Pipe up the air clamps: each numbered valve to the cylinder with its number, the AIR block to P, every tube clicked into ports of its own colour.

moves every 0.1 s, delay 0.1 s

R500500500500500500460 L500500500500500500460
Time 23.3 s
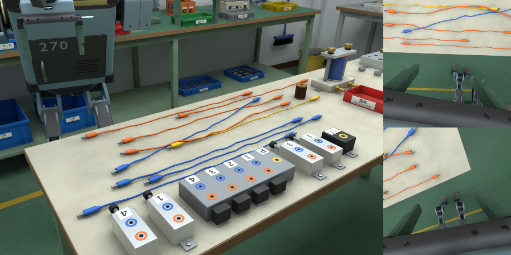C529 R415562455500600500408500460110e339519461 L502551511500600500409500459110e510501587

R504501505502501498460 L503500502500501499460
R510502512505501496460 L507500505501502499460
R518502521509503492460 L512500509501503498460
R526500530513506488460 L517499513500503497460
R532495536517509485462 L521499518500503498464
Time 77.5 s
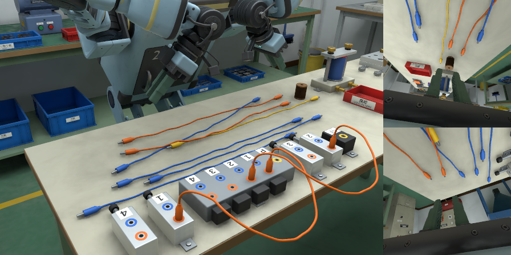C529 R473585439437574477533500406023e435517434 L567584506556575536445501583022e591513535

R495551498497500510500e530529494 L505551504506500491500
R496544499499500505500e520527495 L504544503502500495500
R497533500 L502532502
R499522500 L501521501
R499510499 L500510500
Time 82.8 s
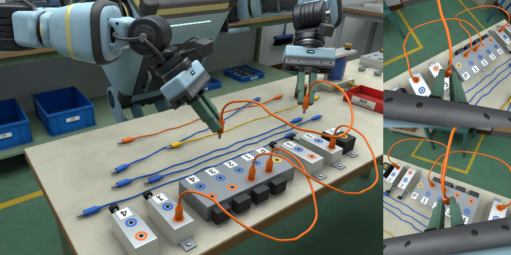C529 R514582396560577479466501406012e407540431 L566581427490577437401499514012e600537534

R508537489e514518495 L508538489
R503532497e507517497 L503532497
R500522499 L501522500
R500510500 L500509500
L499507502
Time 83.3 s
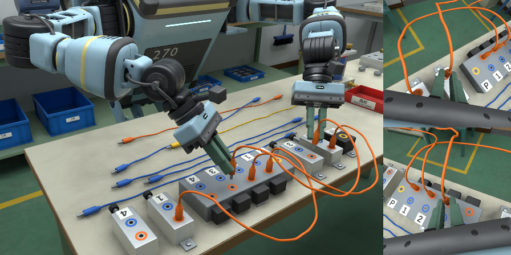C529 R518599389560577478466500406012e414546428 L571598420491576436401500514012e597546529

hold
L500500500
hold
hold
hold
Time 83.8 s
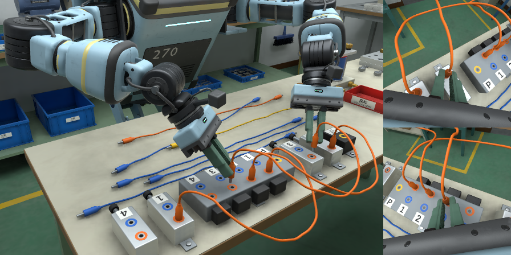C529 R518601389560577478466500406012e414547428 L571599421491577436401500514012e597547529

R500503500 L499502501
R499506500 L499505501
R500506499 L500506500
R501505499 L500504498
R503504499 L499503497
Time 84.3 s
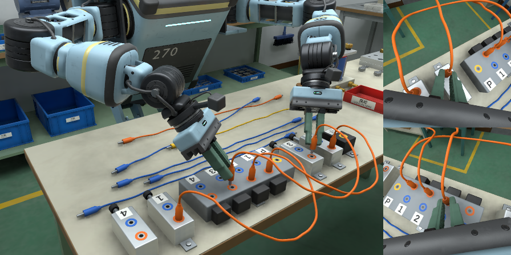C529 R518603389560577478466500406012e414548428 L571601421491577437401500514012e597548529

R503503499 L499503496
R504502499 L499503496
R504503499 L500503497
R502504499 L500504499
R500505500 L500506500
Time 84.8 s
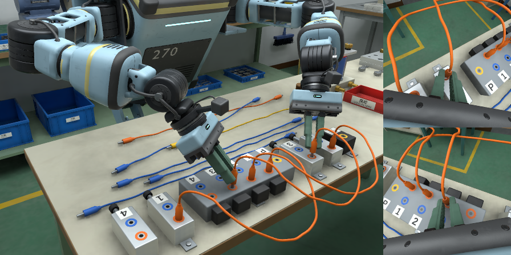C529 R519604389559577478466500406012e416548428 L570602419491577436401500514012e596549527

R499508500 L500509502
R499510500 L500512502
R499510500 L500509502
hold
R499507500
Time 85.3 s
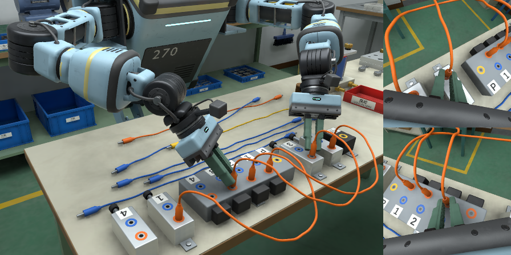C529 R519605389561576478466500406012e415549428 L570604419491576435401500514012e596550528

hold
R499508500 L500507502
R499512500 L500511501
R500516500 L500516501
R499521500 L500521501e498506498
R499525500 L500525502e498506498
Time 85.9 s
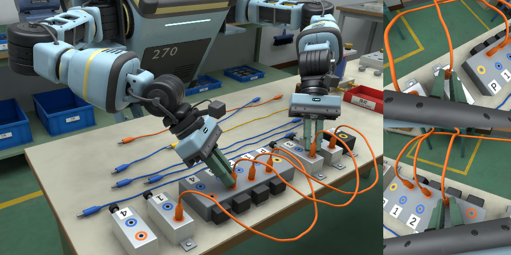C529 R519606389562575477466499406012e415550428 L570605419491575434401501514012e596551528

R499529501 L500528502
R498529501 L500529503
L500530503
R498530501
hold
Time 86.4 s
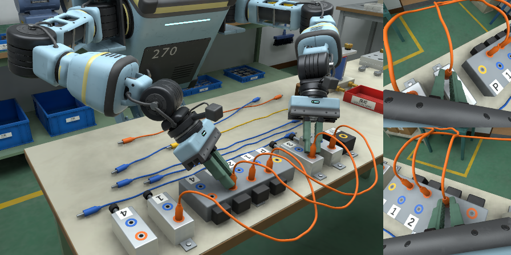C529 R519607389564573476466499406011e414552428 L570606419491573432401501514012e597551528

R498528501 L500528503
R499521501 L500522502
R499513500e506495499 L500514501
R500506500 L500507501
R501501500 L500501500
R501499500 L500500500
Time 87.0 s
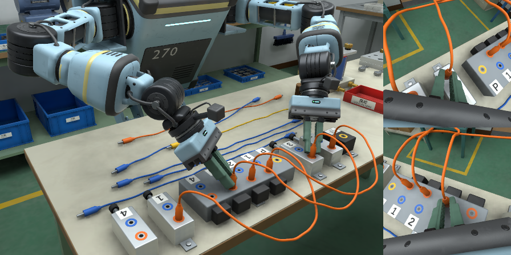C529 R519607389562575477466500406011e415550428 L570606419491575434401500514012e596551528

hold
L500500501
hold
hold
R500500500500500500511 L500501501501500500511
R500501500
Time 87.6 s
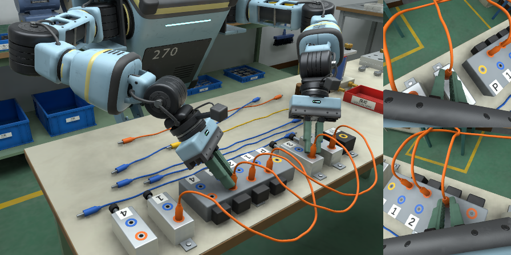C529 R519607389560577478466500406011e416549428 L570606419491576436401500514012e596550527

L500501500
R499501501 L500500500
R495496502 L500496505
R490489503 L501489510
R486481506 L502481515
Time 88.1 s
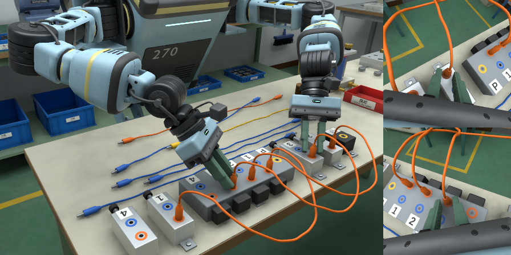C529 R518606389560577478466500406022e415549428 L570605420491577437401500514023e596550528

R484474509 L500475519e512481517
R483466514 L495468521e511476518
R482461519500498502500 L490464524501501499500
R479463523498494508500 L485465533507503497500
R476469526497489514500 L482470543513505494500
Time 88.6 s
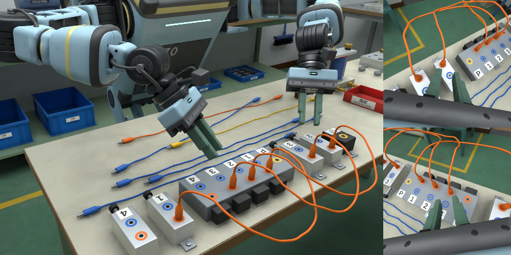C529 R510590395560577478467499406022e404543431 L568590431491577437401501515023e602539536

R475478525496486518500e496481504 L483479547516507492500e497470508
R476488521496484521500e503481502 L485488546518509491500e495474505
R477493518496484522500 L487493545520509491500e493480500
R479495517496484522500 L488494543520509491500e492481499
R478496517495483522500 L488495543520509491500e491481498
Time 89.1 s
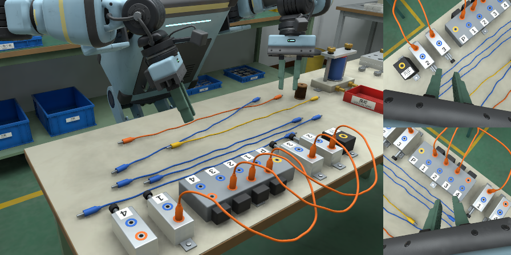C529 R496579407536592484494485401022e401534433 L559579455497593463405508529023e601525541

R478495516495483521500 L488495543519509491500e490483496
R478494516495484521500 L488494544519509491500e489484495
R478495515496484522500 L489494544520509491500e488485494
R478494515496484522500 L489493543520509490500e487486493
R478494515495485521500 L489493542519508491500e486487492
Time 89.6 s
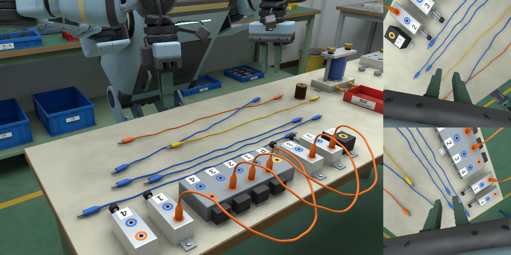C529 R484576416503598481532481407022e406527434 L553575479510599497413510548023e596516540

R479494515495485521500 L488494542519508491500e485488491
R479495513495485521500 L489495542520508490500e484489489
R480501511494485521500 L491500541521508490500e483494485
R481509510493487521500 L492507537521507489500e482498481
R484524507490490522500 L495523531521505487500e480508473
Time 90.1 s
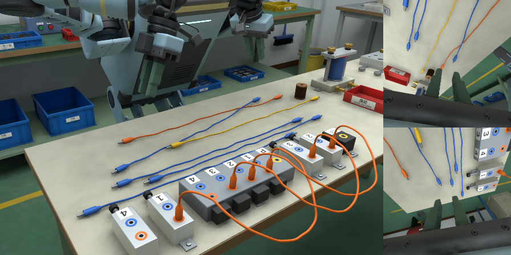C529 R472574424472590467563492423022e411521434 L547572502530591529423505563023e588510535

R487538502488493520500 L498537523519504486500e478518467
R492548499488497516500e537509492 L501548514516502488500e473519466
R495552497489500512500e540511493 L504552508513501490500e473522468
R497548496493500507500e531518493 L504548504507500493500e483526476
R497542497497500503500e518522494 L503541503503500497500e492528483
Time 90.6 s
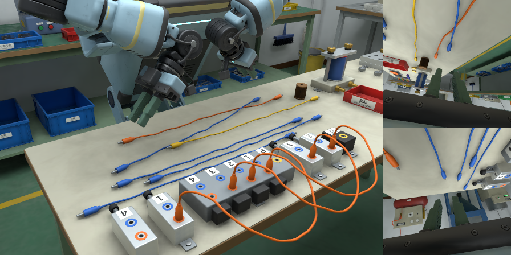C529 R466594425449567446572500431022e428524431 L546593513551567554427500569023e575518518

R498532498 L502531502501500499500e497521490
R499521499 L501521502e498514494
R500510500 L500510501
hold
hold
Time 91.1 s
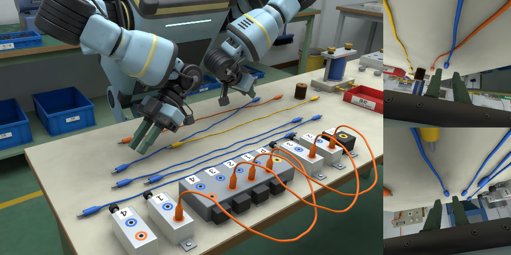C529 R465610424447564444572500431022e434532429 L547608514553564556427500569023e573528513

hold
R496501496 L504502504
R491504491 L509504508500499500500
R486506486 L514506513
R483508483500499500500 L517508516500499500500
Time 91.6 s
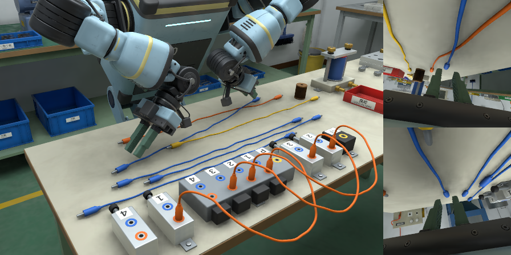C529 R462611421447564445572500431022e432533429 L549609516552564556427500568023e575528514

R485510486 L514510514
R490511491 L509511509500499500500
R495511495 L505511505
R498510497 L502510503
L501506501
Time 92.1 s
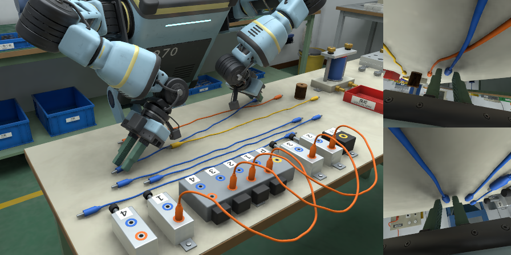C529 R457616415448564444573500432022e425536428 L555615522551564557426500567023e581531517

R500502500
hold
R500501500500500500478 L500501500500500501478
hold
hold
hold
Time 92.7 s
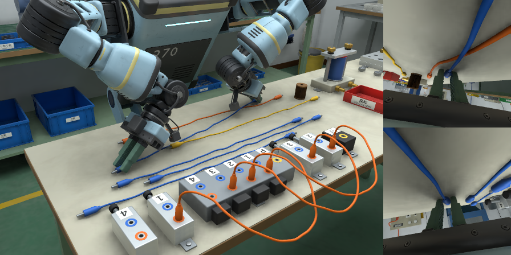C529 R456617415447564444573500432012e425536428 L555616522551564557426500567012e581532516

hold
hold
R501493500 L499492500e499491502
R502482502 L498481498
R505464505501502497500e492477506 L497464494497499501500
R509452507502504493500 L497453490494497502500
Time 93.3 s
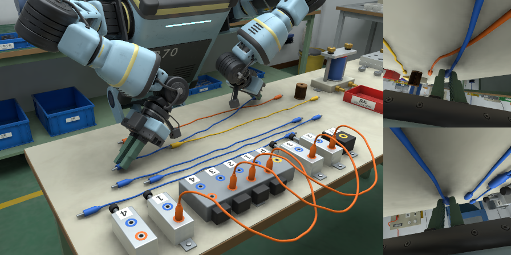C529 R457613416448564444573500432012e424535428 L555612521551565557426500567012e581528517

R513456511503508487500 L498457485488495506500
R517467513505512480500 L499467480482494509500
R520475514506513477500 L500476477479493510500
R521479514506514476500 L500479476478493510500
R521480513505514475500 L500479476478493510500e522495531
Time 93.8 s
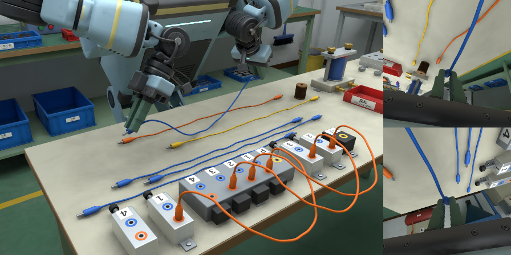C529 R465593422461581457559486420012e414525432 L554592513537583541419507559012e589513533

R521479513505514476500 L500479476478492510500e523504529
R522479513506514476500 L500479476479492510500e523511526
R522479513506513476500e482507504 L500478476479493510500e520511525
R522478512506513476500e483512502 L500478475478493510500
R521478512506514476500e484513502 L500477475478493510500
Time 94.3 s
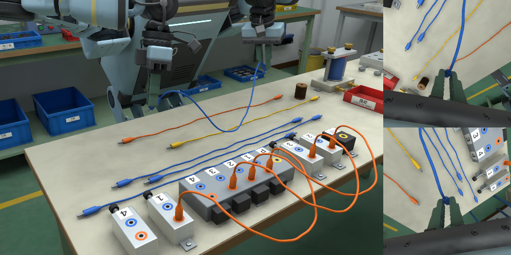C529 R477581429494596473525475406012e404525435 L554579499517598506410512542012e600514549

R521477512505514476500e485510503 L500476476478493510500
R522476512505514475500e486507504 L501476475478493510500e513511521
R524477510506513476500e487504505 L502477474479493510500e514517516
R525480506506513476500 L505479471479492510500
R530486497505513476500 L510485464478493510500
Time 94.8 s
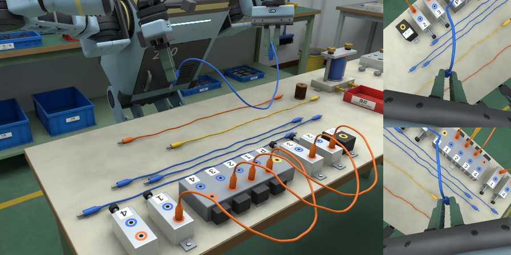C529 R489568436532593480489483402012e396530437 L555566486500594466403509525012e607519561

R535495488505513477500 L515494456479494510500
R538510474504509482500 L523510450484495508500
R538524462503506488500e518512490 L529524447490496505500e503524485
R535533456501503494500e524511488 L531534449495498502500e499520480
R532538455e529514487 L531539453
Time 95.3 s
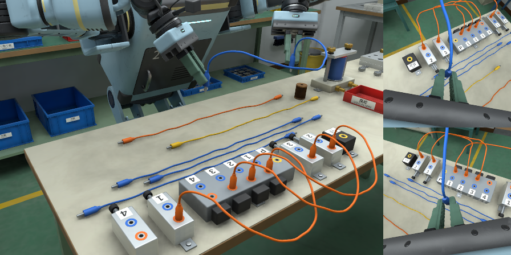C529 R508569426559578479466500406012e399535434 L566567461492578438401500512012e611530561

R529541458e530515488 L529542458
R525543462e527515490 L525543463499500499500
R516542474 L517542475
R508539487 L508539488
R502531495 L502531496
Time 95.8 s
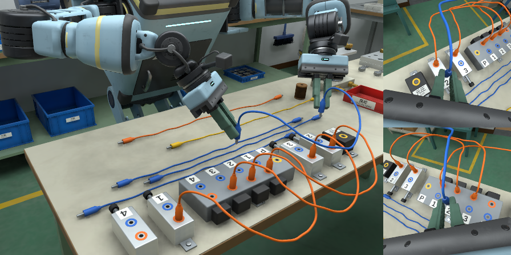C529 R523591406560577478465501406012e413543429 L580589440492576436401500511012e609542549

R500523499 L500523500
R500512500 L499512501
R500504500
L500500500
hold
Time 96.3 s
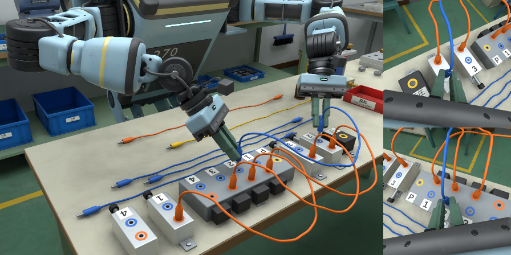C529 R523601405560577478465500406012e415548428 L580599439493576436401500512012e609548547

R500501500 L500501500
R500504500 L500504499
R499507499 L500506498
R500506499 L500506497
R502504499 L499505497
R503503499 L499503497
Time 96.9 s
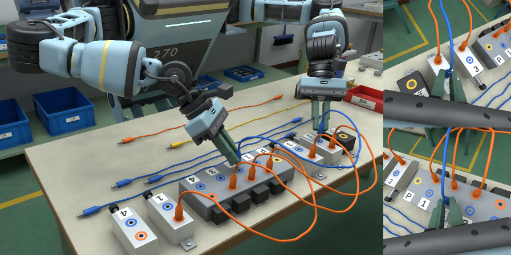C529 R523603404560577478465500406012e415549428 L581601439493576436401500511012e609549547

R504503499 L499503497
R504503498 L499503496e498499496
R503504498 L500503496e498499496
R502504499 L500503497e499500498
R501506499 L500505498
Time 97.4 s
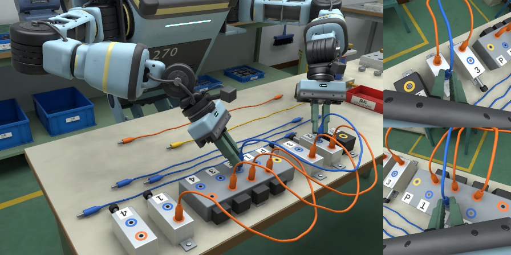C529 R524605404560577478465499406012e417549428 L580603438493577436401500511012e608549545

R500509500 L500509499
R500511500 L500511500
R500510500 L500510500
Re500498500 L500509500
hold
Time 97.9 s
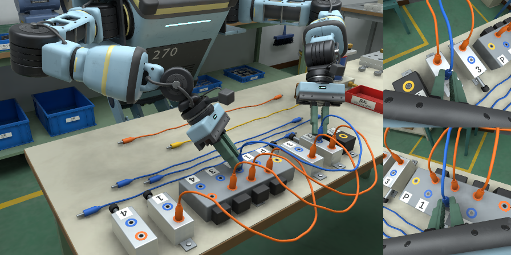C529 R524606404561576477466499406012e416550428 L580604438493576435401501511012e608550545

hold
R499513500 L500512500
R499517500 L500516501
R499522500 L500521501
R499525500 L500525501
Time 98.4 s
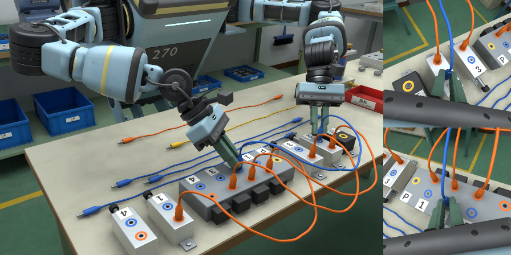C529 R524606404562575476466499406012e416550428 L580604438493575434401501511012e608551546

R498527500 L500529502
R498530501 L500532502
R498531501 L500533502
hold
hold
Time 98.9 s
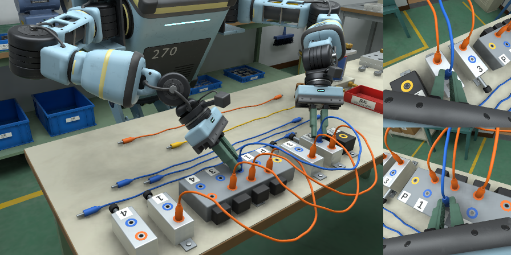C529 R524608404564572475466498406012e415552428 L580606438493572431401501511012e609553547

R497529501 L500527503
R498522500 L500520502
R499514500 L500512501
R499507500 L500505500
R500502500 L500500500e498492496
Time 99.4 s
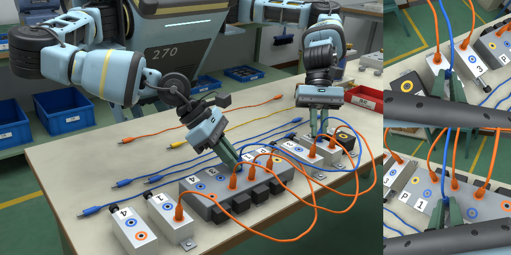C529 R524608404563574477466499406012e415551428 L580606438493574433401501512012e608552546

R500500500 L500498500
R500500500501501502500
hold
hold
R499501500500500500510 L500499501500500500511
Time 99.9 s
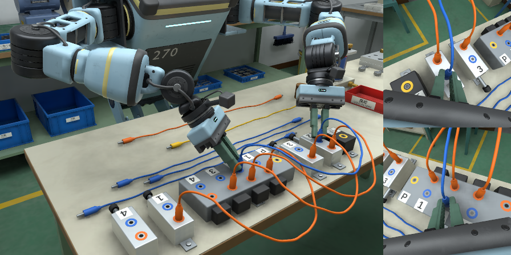C529 R524608404560576477465500406012e416551428 L580606438493576436401500512012e608551545

R499502500 L500500501
hold
R500500500 L501501501501500500500
R496495502 L501496505
R490488504e491491502 L501489510
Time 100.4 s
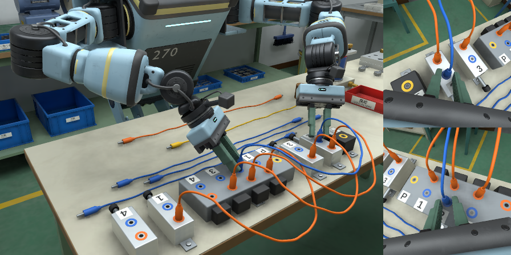C529 R524608404560576477465500406022e416551428 L580605438493576436401500512023e608550545

R485480507 L500481516
R483474510 L499475519
R483467514 L495469521
R484460519500499502500 L492464524502501499500
R485462526500495510500e495476505 L494466534508505495500e504474517
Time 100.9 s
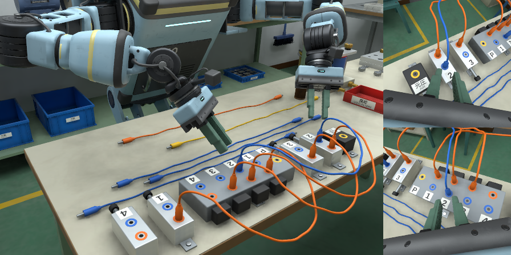C529 R517595409561576477465500406022e407545430 L580594446493576436401500511023e611545553

R487468531499490517500e508471501 L499471543514509492500e500470517
R491478532499487522500 L505480545518512489500
R493488529499487524500 L509488544521513488500
R494492525499486524500 L511492542521514488500
R494494524499486524500 L512494542521514487500
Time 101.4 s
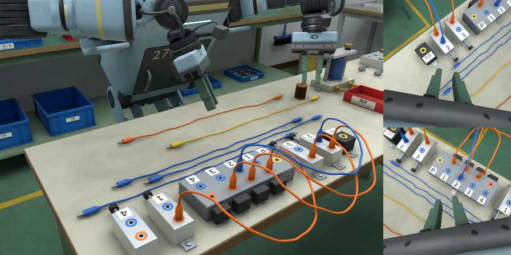C529 R510580424538591484483490402022e412532431 L579579469497591459405510529023e612532562

R494494524498487524500 L513494542521513487500
R494494523498487524500 L513493542521513487500e496484503
R494494522499486524500 L513493541521514488500e495484502
R494493523499486524500e539480508 L514492541522514487500
R494493522498487524500 L514492541521513487500
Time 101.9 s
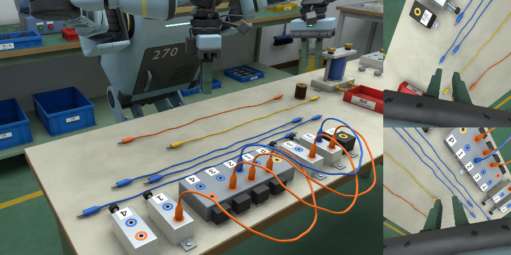C529 R506576437498599486515486402022e431522432 L586575492513599495419514557023e610524565

R494494521498487524500 L514491540521513488500
R494500520498488524500 L513492538520512489500
R494507517497489524500e541490516 L512492534518511489500
R494522513495491525500e544491519 L510493527514509491500
R494535508493494524500e547498520 L507495519510507494500
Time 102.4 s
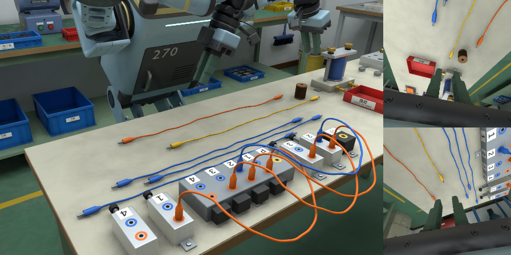C529 R503575448458588476543496410022e453515438 L592570513537590524437504578023e609519567

R494546502492498520500e544514514 L503498509506504497500
R494553498493500515500e538529507 L501500503
R495551497495500509500e527532502
R496544498497499504500e517527500
R498532499
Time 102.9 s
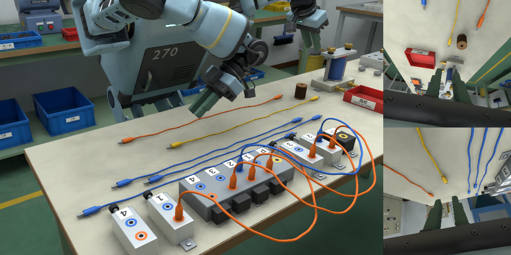C529 R499599449433565464548500412022e475524445 L594569518543585530443500582023e609518568

R498521499
R499511500
R500503500
hold
hold
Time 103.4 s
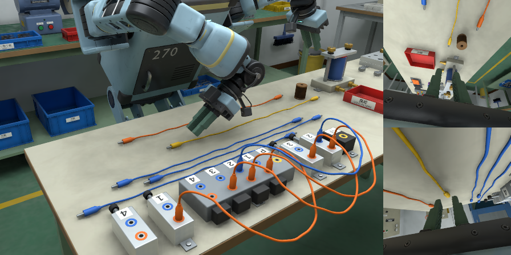C529 R499610449433564463548500412022e477530444 L594569518543585530443500582023e609518568

hold
R494502497500499500500
R488504494500497500500
R481507491500495500500
R477508489501494500500
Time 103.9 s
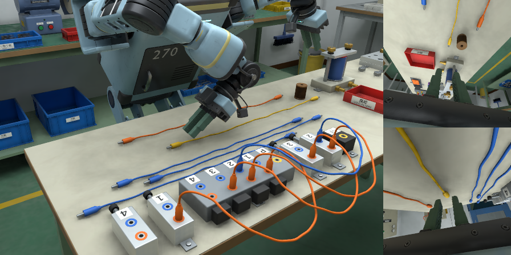C529 R495611447434564461551500414022e475530443 L594569518543585530443500582023e609518568

R481510491501496500500e488500493
R488511494500498500500e494502496
R494511496e499505498
R497510498500499500500
R499506499
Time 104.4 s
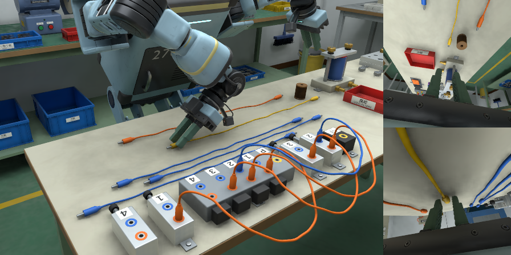C529 R488616443436565457556500417022e470531440 L594569518543585530443500582023e609518568

hold
R499502500500500500479
L500500499
hold
hold
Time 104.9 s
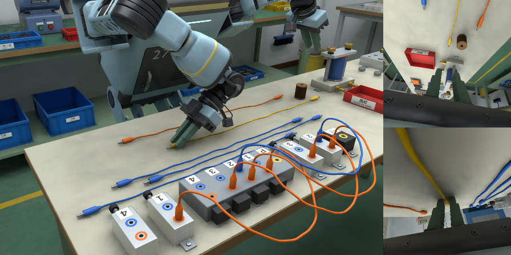C529 R487617443437564457556500417012e470531440 L594569518543585530443500582023e609518568

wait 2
R499495499
R498486499
R497474499 L498500499
R495468497 L495500497500499500500
R488473491 L485500488
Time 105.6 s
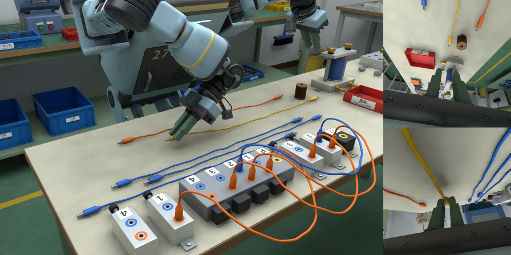C529 R487609442437565457556500417012e467527439 L594569517543585531443500582023e609518568

R480483486e477484496 L476500478500498499500e488491470
R475492483e476489495 L470503474501498499500e483491462
R475497483 L470508474502498498500e479489461
R479500485 L477518480503499495500e476491461
R482500487 L484528486505499492500e478500461
